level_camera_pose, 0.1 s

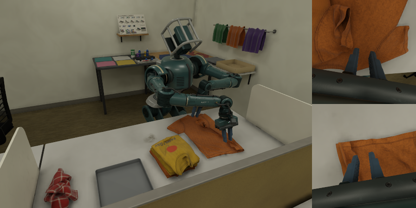R 383 632 814, 17 97 -20, -94 10 -32, 22. L 253 630 1063, -23 97 -6, -93 -24 -29, 22. Base. Camera 706, 0 46 89, 100 0 0
R596658454517597480406510468022 L563658516477597494407476471022 B500500500

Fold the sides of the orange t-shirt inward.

R594654454517597480406510468022 L563653516477597494407476471022
